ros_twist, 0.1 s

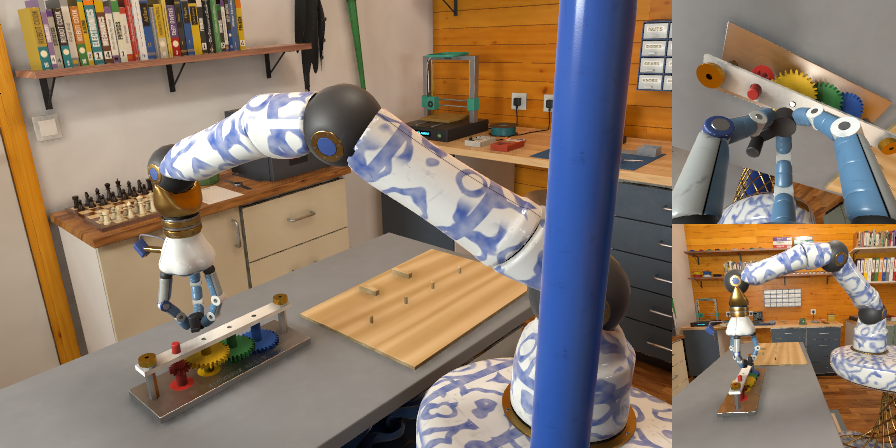R 494 359 123, -1 0 -100, 18 -98 -1, 20, tips 0 -18 147, 16 10 147, -15 8 146. Base. Camera -392 524 573, 85 -41 -33, -46 -89 -7

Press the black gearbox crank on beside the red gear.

twist: {linear: {x: -0.020, y: 0.113, z: -0.037}, angular: {x: 0.00, y: 0.00, z: 0.00}}
gripper: {position: 0.005}
thumb: {thumb_x: 0.000, thumb_y: 0.010, thumb_z: 0.000}
index: {index_x: 0.000, index_y: 0.000, index_z: 0.000}
middle: {middle_x: 0.015, middle_y: -0.010, middle_z: -0.010}
cmd_vel: {linear: {x: 0.000, y: 0.000}, angular: {z: 0.00}}
